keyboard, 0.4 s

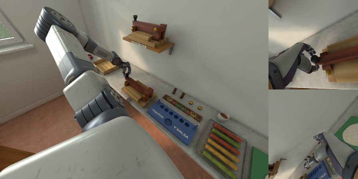R 493 265 -12, -21 9 97, 95 27 18, 96, tips 15 -12 123, 21 106 124, 4 106 125, -13 107 122, -28 104 102. L -66 485 659, 3 100 0, -52 2 -86, 45, tips 15 -17 124, 24 -76 126, 7 -76 125, -10 -40 66, -22 -39 60. Base. Head 63 46. Camera 633, 0 72 69, 100 0 0

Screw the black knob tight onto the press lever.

L> d1 q10 x1
